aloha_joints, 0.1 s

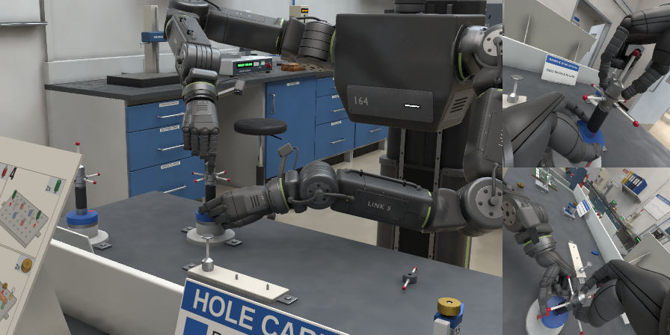R joints 114 56 -122 115 87 -37 16, 501 -161 140, 1 0 -100, 71 70 1, 11, tips 12 22 104, 15 55 106, 5 38 58, -9 34 52, -18 34 47. L joints 30 11 -52 93 39 -32 65, 497 -154 60, -11 -91 -41, -99 14 -2, 23, tips 13 -15 104, 13 -64 105, 5 -37 62, -8 -34 56, -18 -33 50. Torso joints 692. Base. Camera 1348 604 416, -76 -60 -24, -62 78 1
[0.520, 0.191, -0.899, 1.627, 0.684, -0.555, 1.131, 0.29, 0.013, -0.015, 0.104, 0.013, -0.064, 0.105, 0.005, -0.037, 0.062, -0.008, -0.034, 0.056, -0.018, -0.033, 0.050, 1.981, 0.969, -2.134, 2.001, 1.515, -0.641, 0.279, 0.14, 0.012, 0.022, 0.104, 0.015, 0.055, 0.106, 0.005, 0.038, 0.058, -0.009, 0.034, 0.052, -0.018, 0.034, 0.047, 0.692, 0.000, 0.000, 0.000]

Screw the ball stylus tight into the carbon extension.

[0.525, 0.185, -0.905, 1.602, 0.690, -0.567, 1.131, 0.35, 0.011, -0.015, 0.104, 0.005, -0.074, 0.104, 0.005, -0.037, 0.063, -0.008, -0.033, 0.056, -0.018, -0.033, 0.050, 1.979, 0.966, -2.133, 1.993, 1.524, -0.640, 0.270, 0.05, 0.000, 0.028, 0.104, 0.025, 0.050, 0.106, 0.005, 0.038, 0.058, -0.009, 0.034, 0.052, -0.018, 0.034, 0.046, 0.691, 0.000, 0.000, 0.000]
